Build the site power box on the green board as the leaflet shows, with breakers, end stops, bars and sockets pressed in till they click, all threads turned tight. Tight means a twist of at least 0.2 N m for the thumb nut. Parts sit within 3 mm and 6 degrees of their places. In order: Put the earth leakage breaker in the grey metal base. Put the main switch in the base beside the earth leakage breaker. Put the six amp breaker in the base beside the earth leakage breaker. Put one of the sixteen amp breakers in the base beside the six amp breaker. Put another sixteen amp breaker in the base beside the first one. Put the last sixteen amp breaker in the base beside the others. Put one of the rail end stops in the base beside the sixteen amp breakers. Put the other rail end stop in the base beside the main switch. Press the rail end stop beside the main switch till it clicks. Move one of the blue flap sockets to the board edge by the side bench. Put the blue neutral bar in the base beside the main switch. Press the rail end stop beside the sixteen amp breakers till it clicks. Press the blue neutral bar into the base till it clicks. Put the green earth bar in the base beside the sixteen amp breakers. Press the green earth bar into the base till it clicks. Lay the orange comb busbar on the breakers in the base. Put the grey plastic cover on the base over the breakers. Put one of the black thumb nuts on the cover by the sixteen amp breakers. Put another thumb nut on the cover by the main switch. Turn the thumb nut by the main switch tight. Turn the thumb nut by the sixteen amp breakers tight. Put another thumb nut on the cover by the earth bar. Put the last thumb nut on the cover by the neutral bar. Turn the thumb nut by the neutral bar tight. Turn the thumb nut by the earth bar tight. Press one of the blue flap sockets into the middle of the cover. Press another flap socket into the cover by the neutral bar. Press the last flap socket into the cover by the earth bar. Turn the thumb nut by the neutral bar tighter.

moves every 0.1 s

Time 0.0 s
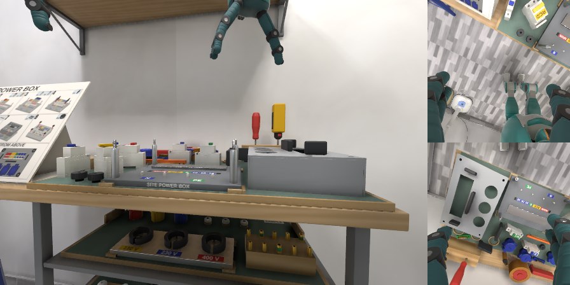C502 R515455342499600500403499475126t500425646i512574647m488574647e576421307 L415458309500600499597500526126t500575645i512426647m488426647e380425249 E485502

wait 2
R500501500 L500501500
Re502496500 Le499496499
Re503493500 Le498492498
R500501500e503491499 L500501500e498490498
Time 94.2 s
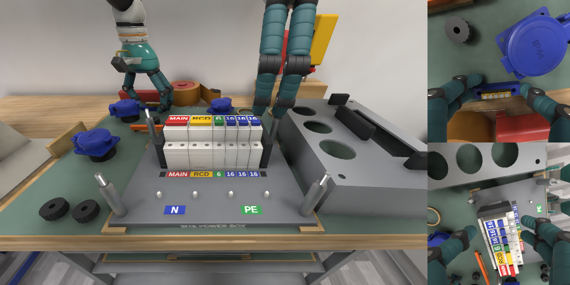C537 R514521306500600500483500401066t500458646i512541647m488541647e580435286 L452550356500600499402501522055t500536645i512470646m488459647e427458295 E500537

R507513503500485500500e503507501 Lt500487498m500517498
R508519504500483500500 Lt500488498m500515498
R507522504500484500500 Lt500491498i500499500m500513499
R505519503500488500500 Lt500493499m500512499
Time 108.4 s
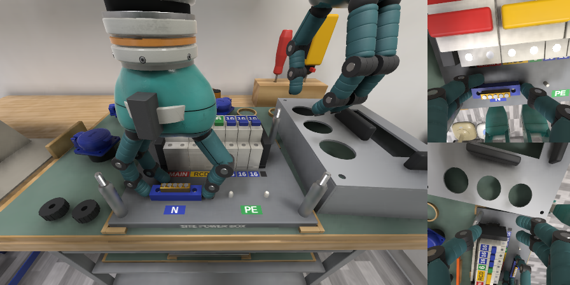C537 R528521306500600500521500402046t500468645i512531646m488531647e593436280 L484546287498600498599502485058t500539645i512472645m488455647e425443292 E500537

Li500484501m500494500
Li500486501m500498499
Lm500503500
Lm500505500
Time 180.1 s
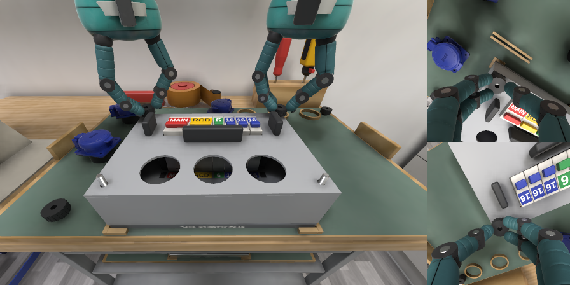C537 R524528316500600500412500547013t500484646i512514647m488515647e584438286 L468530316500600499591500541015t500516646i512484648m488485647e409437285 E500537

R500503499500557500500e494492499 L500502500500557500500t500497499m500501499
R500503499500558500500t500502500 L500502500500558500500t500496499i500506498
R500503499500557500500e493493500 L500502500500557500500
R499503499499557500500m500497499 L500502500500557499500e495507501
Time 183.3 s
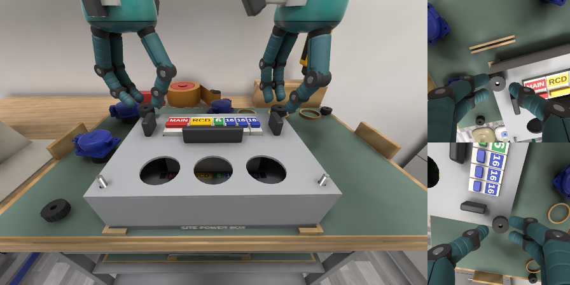C537 R524526316499600500465500594026t500478645i512521647m488521646e582434284 L467528316500600500598500481026t500522645i512479647m488479646e407439285 E500537

R501500501500446500500 L501500501500444500500
R501500501500446499500 L500501500500443500500
R500500501500447500500e503507501 L499500501500444500500e506491498
R500501501500446500500 L499500501500444500500
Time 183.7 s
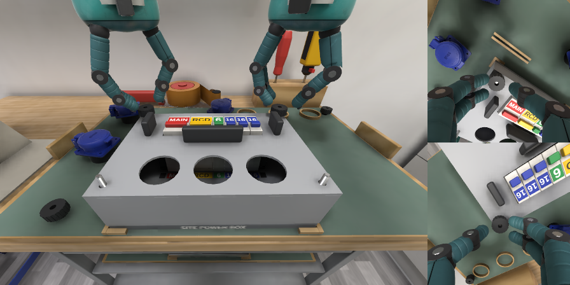C537 R524526316499600500407499538026t500478645i512521647m488521646e585438285 L467527316500600500579500561026t500522645i512479647m488479646e409435284 E500537

R500501501500446500500 L499500501500444500500
R500503500500450500500e503508502 L499503500500448500500
R500507501500470500500 L500507500500468500500
R500512500t500503500i500496500m500496500 L500512499t500496500i500504500m500503500e505502503
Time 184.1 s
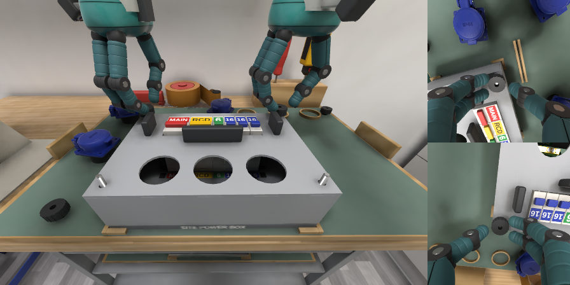C537 R524527317499600500402499482026t500478645i512521647m488521646e586441286 L467529316500600500531500595026t500522645i512479647m488479646e412432284 E500537

R499509500500498500500t500504500i500495500 L499509500t500495500i500505500m500504500e503502502
R499504500i500495500m500495500 L500504500500500500500
R500501499500501500500t500504500i500495500m500495500 L500501500500501500500t500495500i500505500m500504500
R500501499500506500500t500504500i500499500m500495500 L500501500500506500500t500495500i500501500m500499500
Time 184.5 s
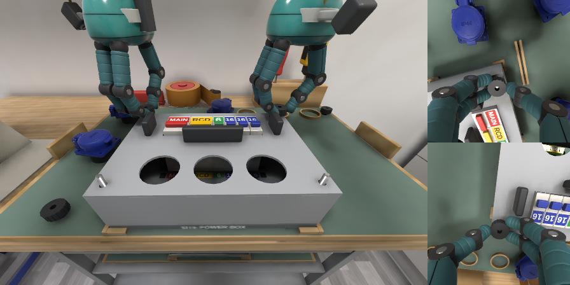C537 R524530316499600500402500482018t500481645i512517647m488516647e586442286 L467531316499600500532500595017t500517646i512483647m488483646e413433285 E500537

R500500500500522500500t500499500m500498500 L500500500500522500500t500499500m500499500
R500500500500539500500t500508497i500493498m500494498e496494500 L500500500500538500500t500491496i500508497m500507498
R500500499500547500500t500517492i500485494m500487494 L500501499500546500500t500482491i500516493m500515494
R500500499500549500500t500525488i500480491m500481491 L501500499500549500500t500476487i500520491m500521492e496507501
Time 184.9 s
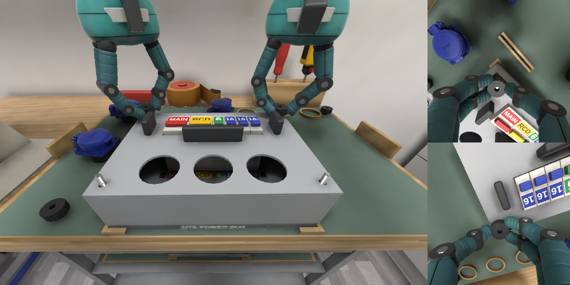C537 R524530316500600500408500540014t500483644i512515646m488515646e585440286 L467531316500600500578500562014t500515645i512485646m488483646e410435285 E500537

R500500499500551500500t500523489 L501500499500551500500t500477488i500518492m500519492
R500499499500550500500t500523489m500482492e495492499 L500500499500551500500t500477488i500518492
R499499500500550500500 L500499499500550500500
R499499500500551500500e494491499 L499499500500550500500
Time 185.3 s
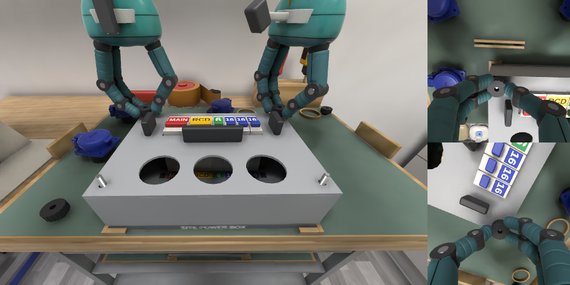C537 R524530316500600500461500592013t500484644i512515646m488514646e582438286 L467531315500600500600500490013t500515645i512485646m488484646e408439286 E500537

R499499500500551501500 L499499500500551500500
R500499500500547500500e495492499 L499499500500548500500e498504500
R500499500500530500500 L499499500500530500500
R500500500500511500500
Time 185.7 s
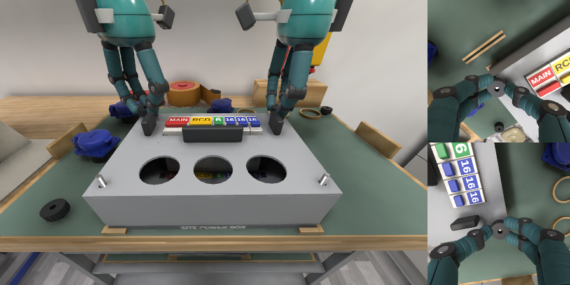C537 R523530316500600500514500599013t500484644i512515646m488515646e580435285 L467531315500600499580500441014t500515645i512485646m488484646e407441286 E500537

hold
hold
R500499500500500500500t500512496i500491497m500490497 Lt500488495i500510497m500510497
Rt500499500i500499500m500499500 L499499501500499500500t500499500i500501500m500501500
R500500500500499500500t500499500i500501500m500501500 Lt500501500i500499500m500498500
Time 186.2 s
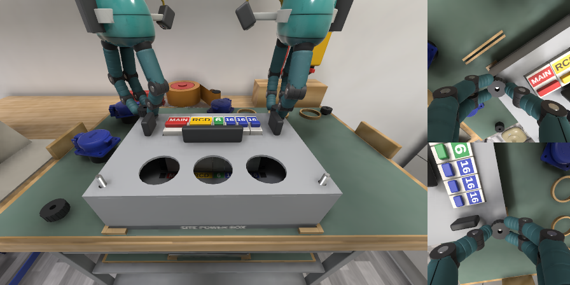C537 R523530316499600500515500599015t500483645i512515646m488515647e580435285 L467531315500600499580500440015t500517645i512485646m488484646e407441286 E500537

R500500500t500498500i500503500m500503500 L500500501500499500500t500502500i500497500m500497500
R500500500500499500500t500498499 L500500500500499500500t500502499i500497499m500497499
R500500500500495500500 L500500499500495500500i500497500m500498500
R501500500500477500500 L500500500500476500500m500499500
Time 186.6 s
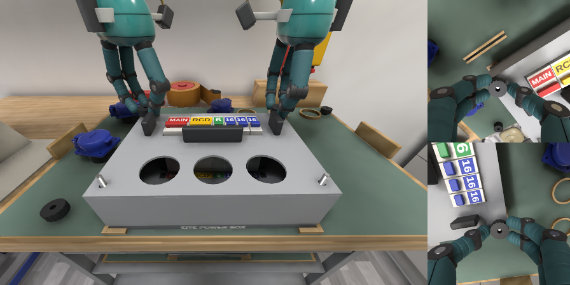C537 R523530316499600500510500599021t500480645i512518646m488518647e581435285 L467531315500600499583500444021t500520645i512482646m488481646e407441286 E500537

R501500500500458500500t500502501i500496500m500496500e504506501 L500500501500456500500t500497501i500502501m500502501
R501500499500448500500i500495500m500495500 L501500501500446500500t500497501i500503501m500503501
R500500500500449500500m500495500 L500500500500448500500t500497501i500504501e506491499
R500500500500469500500i500500499m500500499 L500500500500469500500t500501500i500502500m500505500
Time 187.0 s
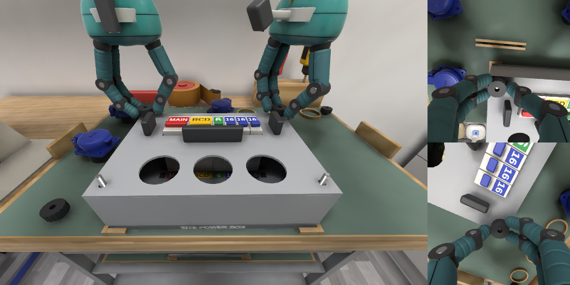C537 R524530316499600500443499582018t500481646i512517647m488516647e583438286 L467531316500600499599500513018t500518646i512483647m488481647e409438285 E500537

R500500499500492499500t500509497i500492497m500493497 L500500500500491500500t500494498i500504499m500504499
R500501499500502499500t500518492i500485494m500487495 L500500500500502500500t500485494i500510496m500512496
R500500500500507500500i500484494m500486495 L501500500500507500500t500481491i500513494m500514494
R499499499500524501500t500517492i500484494m500486495e497495499 L500500499500523500500t500483492
